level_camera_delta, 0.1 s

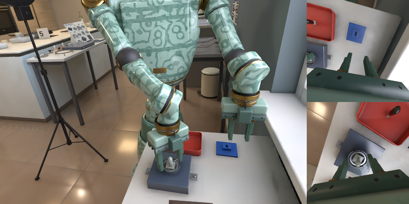R 13 437 443, 0 100 0, 88 0 48, 57. L 226 382 474, 0 100 1, 97 0 -24, 36. Base. Camera 490, -4 46 89, 100 9 0

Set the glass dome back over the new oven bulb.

R500502500500476499515 L500500500 B500500500
